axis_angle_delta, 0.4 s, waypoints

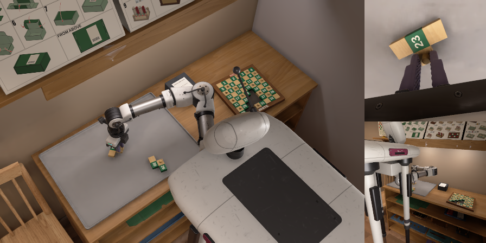R 678 125 35, 0 0 -100, 46 -89 0, 16. Base. Camera -209 531 1593, 44 -37 -82, -62 -78 3

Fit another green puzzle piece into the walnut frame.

position: 0.0 0.0 0.9; gripper: 0.0
